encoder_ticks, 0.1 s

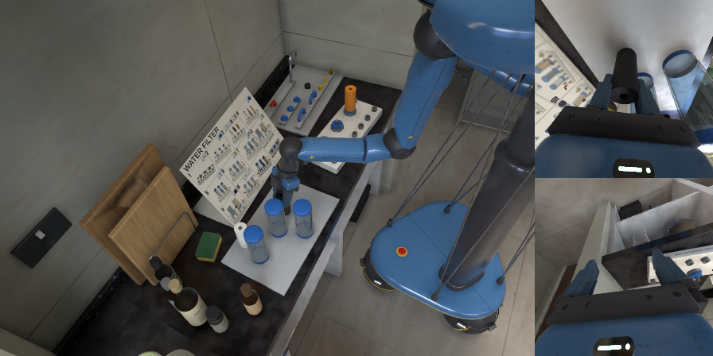R joints -26 -17 126 0 -92 0, 355 -82 913, 27 13 -95, -43 90 0, 94. L joints 63 2 98 -9 -85 32, 237 608 853, -3 29 -96, -99 -11 0, 41. Torso joints 751. Base. Camera -513 856 1988, 59 -17 -79, -44 -89 -13
1752,1850,3486,2047,1006,2050,94,2770,2066,3158,1944,1083,2416,41,751,0,0,2048

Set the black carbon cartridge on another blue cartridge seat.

1753,1849,3487,2047,1006,2050,94,2770,2066,3179,1944,1062,2413,31,751,0,0,2048
